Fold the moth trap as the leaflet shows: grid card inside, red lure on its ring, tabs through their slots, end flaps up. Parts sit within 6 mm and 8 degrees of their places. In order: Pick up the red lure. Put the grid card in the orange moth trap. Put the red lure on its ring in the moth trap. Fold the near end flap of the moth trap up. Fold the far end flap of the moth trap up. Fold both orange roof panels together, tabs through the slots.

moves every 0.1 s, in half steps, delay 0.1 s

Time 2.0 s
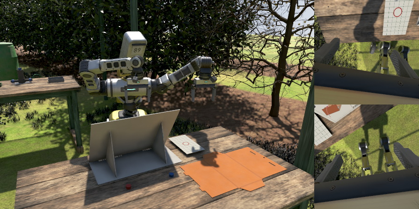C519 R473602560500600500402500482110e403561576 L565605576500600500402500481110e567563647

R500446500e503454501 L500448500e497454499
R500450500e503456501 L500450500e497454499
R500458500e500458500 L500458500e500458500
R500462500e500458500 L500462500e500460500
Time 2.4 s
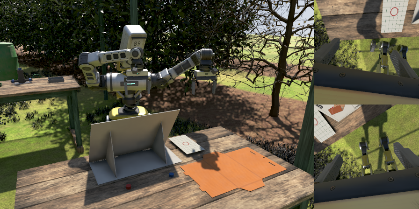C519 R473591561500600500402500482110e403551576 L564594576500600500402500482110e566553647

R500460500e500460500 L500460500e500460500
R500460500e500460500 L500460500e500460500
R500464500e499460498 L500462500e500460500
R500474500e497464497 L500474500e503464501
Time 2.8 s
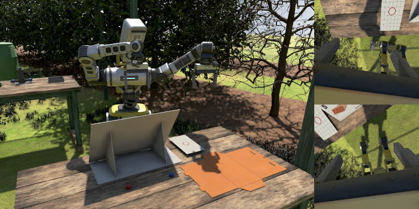C519 R473582561500600500402500482110e403542576 L564585576500600500402500482110e567544647

R500488500e497480497 L500488500e503480501
hold
hold
hold
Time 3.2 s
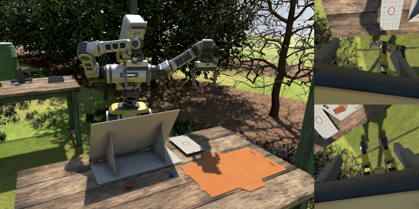C519 R473580561500600500402500482110e403537575 L565583576500600500402500481110e567540647

hold
hold
hold
L503500503500498500500
L508498507
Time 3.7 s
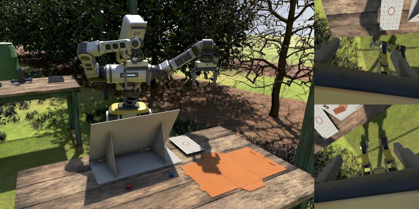C519 R473580561500600500402500482110e403537575 L565583576500600500402500481110e567540647

L510498511498496501500
L513500514496494502500e505502520
L517500518497492503500e504502522
L519500522497490503500e506506523
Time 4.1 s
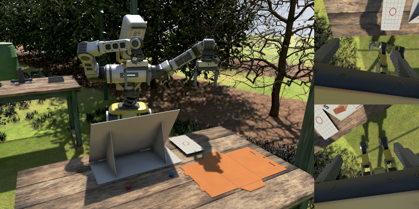C519 R473580561500600500402500482110e403537575 L567582579499600498403499478110e568540650

L520500524497490503500e508510527
L521502526497490503500e509512529
L520506528498488505500e511514533
L519510531497488508500e511518534
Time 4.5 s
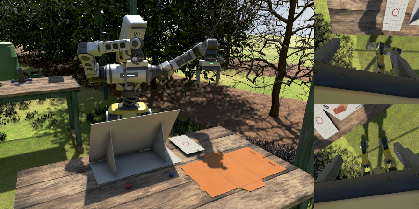C519 R473580561500600500402500482110e403537576 L571583584496600496405495470110e569542656

L519512531495488509500e510522537
L516514530496488511500e510526535
L511518528496490511500e511528533
L505522526497490512500e512534532
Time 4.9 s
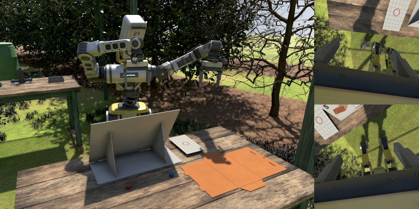C519 R473580561500600500402500482110e403537575 L575586591489599492409487462110e572547664

L502526523496492515500e513540529
L498528519496494515500e512542525
L489530514496496515500e511544519
L482532508497496517500e511546515
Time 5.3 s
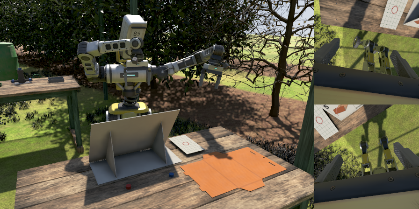C519 R473580561500600500402500482110e403537575 L574591596479597487413476458110e574556671

L475532503497500517500e511548506
L467530495497504517500e511548499
L458528491498506514500e511550490
L454524486498508514500e510548484
